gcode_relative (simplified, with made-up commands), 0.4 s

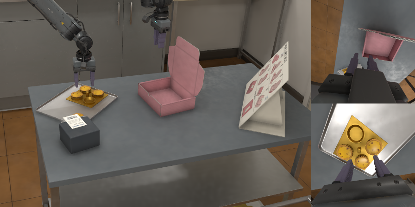R -5 -233 63, 0 0 -100, -69 -72 1, 60. L 241 5 240, -1 0 -100, 84 -54 0, 30. Base. Camera 1052 -1631 1006, -38 77 -51, 88 47 6

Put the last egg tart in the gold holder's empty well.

T1 G91 G1 X41.0 Y-74.6 Z2.4
